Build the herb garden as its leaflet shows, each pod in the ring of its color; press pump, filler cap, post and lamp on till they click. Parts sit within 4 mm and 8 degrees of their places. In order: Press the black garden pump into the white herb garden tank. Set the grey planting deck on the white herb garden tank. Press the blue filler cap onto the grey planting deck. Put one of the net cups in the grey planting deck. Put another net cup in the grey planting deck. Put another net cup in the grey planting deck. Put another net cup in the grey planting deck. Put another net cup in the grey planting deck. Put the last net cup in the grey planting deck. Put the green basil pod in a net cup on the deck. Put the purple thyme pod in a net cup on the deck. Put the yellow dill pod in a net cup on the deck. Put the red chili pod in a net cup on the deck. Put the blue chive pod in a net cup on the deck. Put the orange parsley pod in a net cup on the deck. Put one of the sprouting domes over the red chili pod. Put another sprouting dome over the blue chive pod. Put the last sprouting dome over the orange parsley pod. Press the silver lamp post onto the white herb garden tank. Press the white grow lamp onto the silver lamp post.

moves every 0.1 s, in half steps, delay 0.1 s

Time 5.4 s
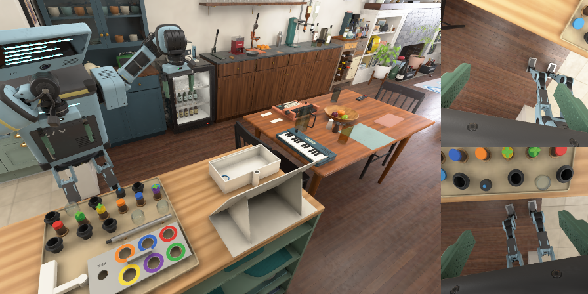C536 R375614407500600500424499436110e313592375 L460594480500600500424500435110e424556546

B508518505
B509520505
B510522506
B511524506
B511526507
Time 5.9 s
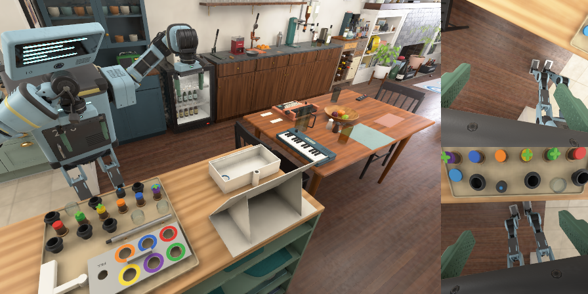C536 R388614412500600500425499434110e325592378 L472594487500600500425500434110e433556551

B512528507
B513529508
B514531508
B514533509
B515535509
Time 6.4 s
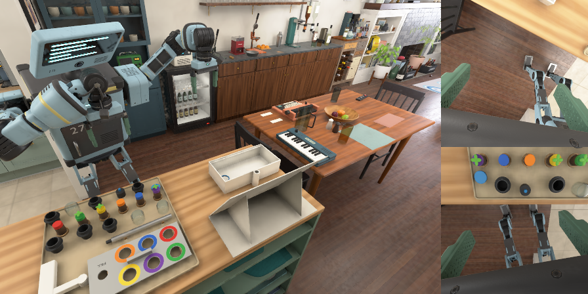C536 R407613419500600500427500432110e345592383 L488594497500600500427500432110e448556560

B516536509
B516536509
B516537510
B517538511
B518540511
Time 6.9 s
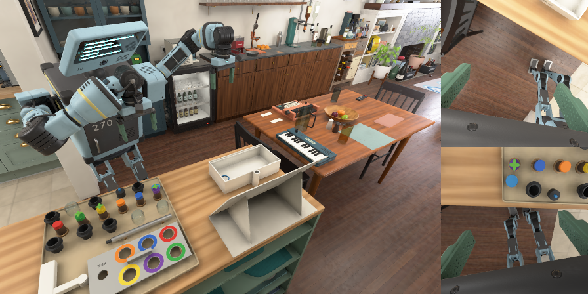C536 R430614429500600500429499429110e369592391 L509594509500600500429500429110e466556571

B518540510
B517540510
B517540510
L498498501 B517540510
B518540511
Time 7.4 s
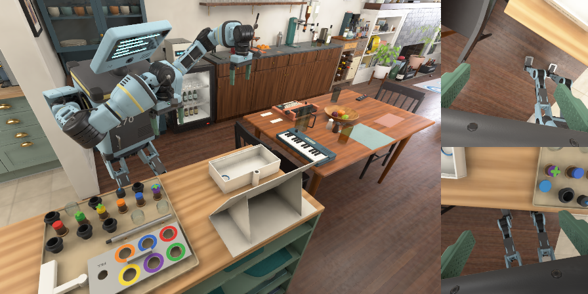C536 R455613441500600500432499427110e396592400 L531594525500600500432500426110e485556584

B518540511
B517539510
B517538510
B516538510
B516537510
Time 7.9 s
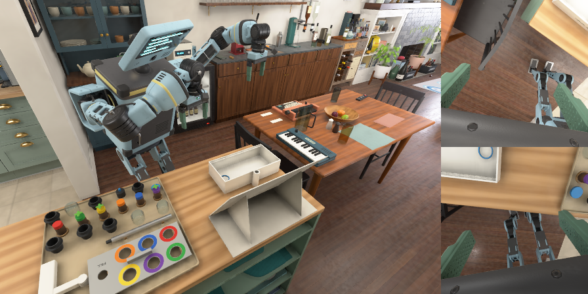C536 R480613454500600499435499424110e422592411 L552594540500600500435500424110e504556598

B516536509
B515535509
B515534509
B514532508
B513530508
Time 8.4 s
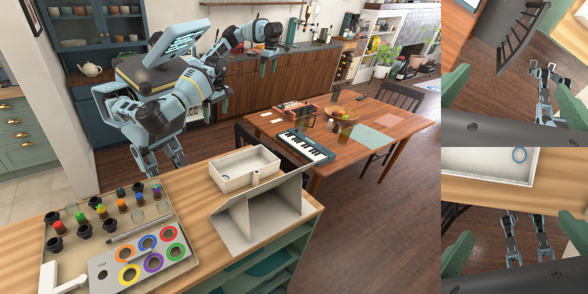C536 R501613466500600499438499422110e445592421 L570594555500600500438500422110e521556611

B512528508
B512526507
B511524506
B510523506
B509521505
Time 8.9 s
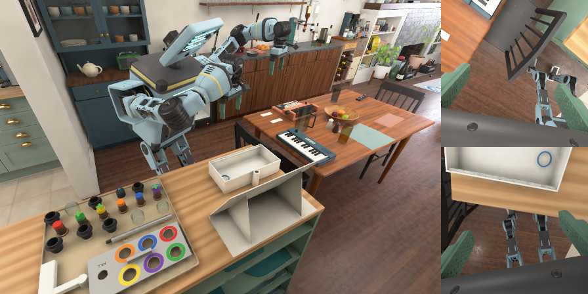C536 R517613475500600499440499420110e463592430 L583594566500600500440500420110e533556621

B508518505
B507516504
B506514504
B505511503
B504508502
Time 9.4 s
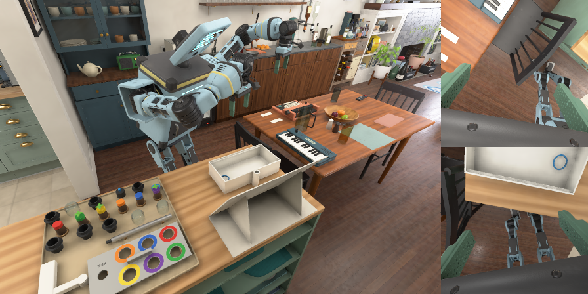C536 R527613482500600499441499419110e474592435 L592594574500600500441500419110e541556628

B503506501
B502504501
hold
hold
hold
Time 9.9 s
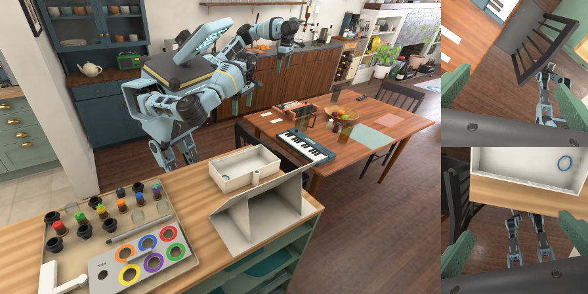C536 R529613483500600499442499419110e477592437 L594594576500600500442500419110e543556630

hold
R501500497
R501502493
R498504486
R496506478502500499500
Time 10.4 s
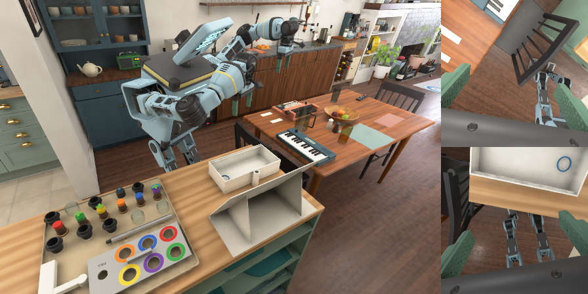C536 R529614482500600499442499419110e477592437 L594594576500600500442500419110e543556630

R494506470504500498500
R492508464e476504474
R491510458502502499500e470502470
R488510452504502498500e466508467
R486512447e464512466
